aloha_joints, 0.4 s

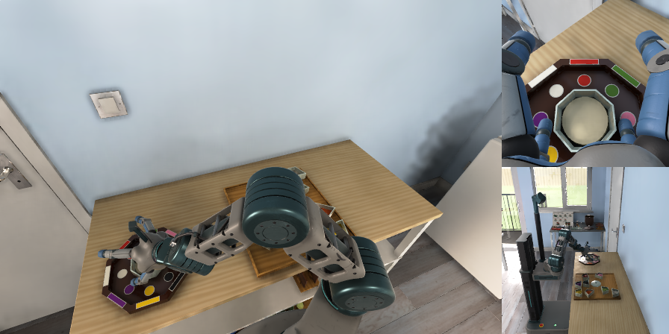R joints 58 -124 35 110 19 -16 154, 473 336 86, 59 56 -58, 20 -79 -58, 160, tips 0 -90 158, 90 0 157, 0 89 158, -89 0 157. Torso joints 542. Base. Camera 20 135 723, 71 -26 -65, -34 -94 0
[1.020, -2.172, 0.608, 1.920, 0.327, -0.287, 2.683, 1.00, 0.000, -0.090, 0.158, 0.090, 0.000, 0.157, 0.000, 0.089, 0.158, -0.089, 0.000, 0.157, 0.542, 0.000, 0.000, 0.000]

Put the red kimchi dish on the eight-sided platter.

[0.996, -2.117, 0.415, 1.991, 0.279, -0.131, 2.459, 0.83, 0.000, -0.075, 0.158, 0.075, 0.000, 0.157, 0.000, 0.075, 0.158, -0.075, 0.000, 0.158, 0.542, 0.000, 0.000, 0.000]
